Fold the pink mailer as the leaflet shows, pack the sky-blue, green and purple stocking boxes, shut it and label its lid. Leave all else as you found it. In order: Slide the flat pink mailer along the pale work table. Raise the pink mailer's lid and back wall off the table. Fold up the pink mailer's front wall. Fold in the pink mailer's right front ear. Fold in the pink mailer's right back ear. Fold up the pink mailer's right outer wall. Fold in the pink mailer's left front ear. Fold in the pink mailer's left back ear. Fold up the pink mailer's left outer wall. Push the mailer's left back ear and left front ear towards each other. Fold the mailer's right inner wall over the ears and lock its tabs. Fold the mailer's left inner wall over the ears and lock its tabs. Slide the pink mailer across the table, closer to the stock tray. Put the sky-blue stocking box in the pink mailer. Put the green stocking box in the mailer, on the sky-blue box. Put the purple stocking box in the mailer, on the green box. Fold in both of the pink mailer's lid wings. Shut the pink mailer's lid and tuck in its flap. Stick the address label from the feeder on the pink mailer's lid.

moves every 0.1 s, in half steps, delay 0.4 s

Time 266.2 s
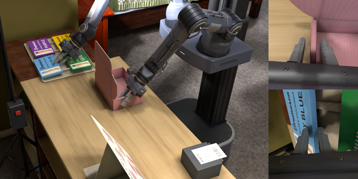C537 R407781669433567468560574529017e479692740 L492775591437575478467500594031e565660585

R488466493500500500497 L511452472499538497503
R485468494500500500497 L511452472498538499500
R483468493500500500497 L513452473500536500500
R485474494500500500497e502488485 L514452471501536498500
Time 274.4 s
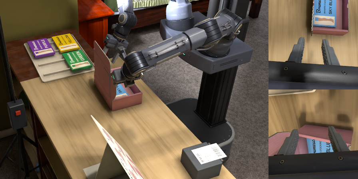C537 R470765659455586479579550536059e487665731 L490735568477580556592500539034e573675572

R470502561492500518497e507524564
hold
R500498500499498502497
hold
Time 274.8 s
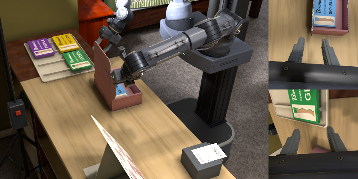C537 R458766680440575471568567532053e489667753 L490736568477580556592500539034e573675572

R502498501500500500497
hold
R502498501500500500497
hold
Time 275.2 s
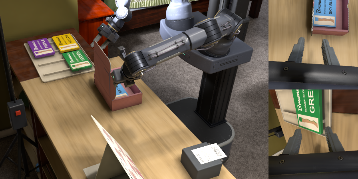C537 R456766683438572470565569531047e489669756 L490736568477580556592500539034e573675572

R502498501500500500497
hold
R500500500500500500497
R492512507500500504500
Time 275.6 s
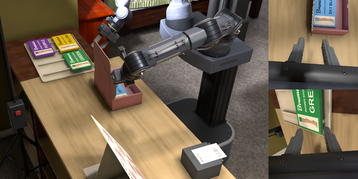C537 R457766683438572470565569531041e489668756 L490736568477580556592500539034e573675572

R471538518497500510497
R457556526493500512500
R452558523493500512497
R457550515496500511500
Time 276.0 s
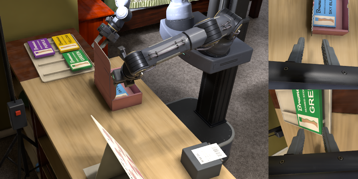C537 R455768684436571470564571531032e489670757 L490736568477580556592500539034e573675572

R463540500497500505496
R471528490499500502500
R478518490
R486512492
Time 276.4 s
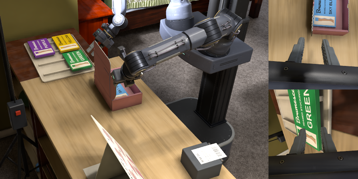C537 R446778687431565467559576528029e486685762 L490736568477580556592500539034e573675572

R493506496
hold
hold
R502498501500500500497
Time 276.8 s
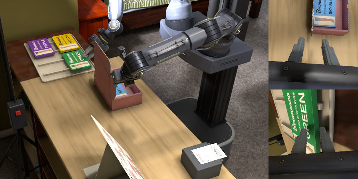C537 R441783685431564467558577528025e484690760 L490736568477580556592500539034e573675572

hold
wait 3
R502498501500500500497
hold
R502498501500500500497
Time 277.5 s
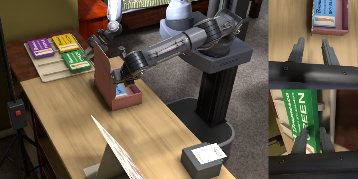C537 R441784685431564467558577528022e484690760 L490736568477580556592500539034e573675572

hold
R502500501500500500497
hold
R502500501500500500497
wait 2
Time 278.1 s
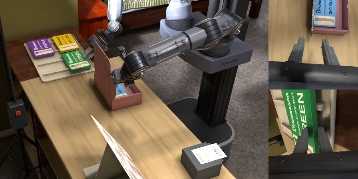C537 R441784685431564467558577528019e484690760 L490736568477580556592500539034e573675572

hold
hold
R503498499
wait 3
R502496501
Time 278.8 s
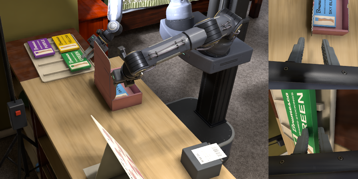C537 R441784685431564467558577528019e484690760 L490736568477580556592500539034e573675572

R500492500
R500484500500500500497
R498478499500500500497
R498474499500500500497
R495470497500500500497
R493468496500500500497
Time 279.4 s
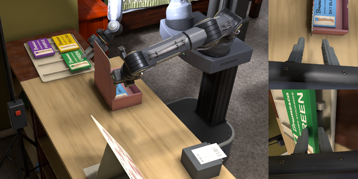C537 R441783685431564467558577528018e484689760 L490736568477580556592500539034e573675572

R491466495500500500497
R489466496500500500497
R487466495500500500497
R485470494500500500497
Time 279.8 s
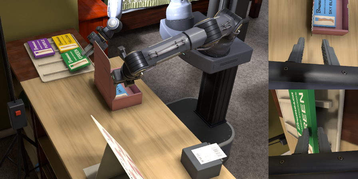C537 R440776684431564467558577528015e485683759 L490736568477580556592500539034e573675572

R486476492500500500497
R489482496500500500497
R495486497
R498488499
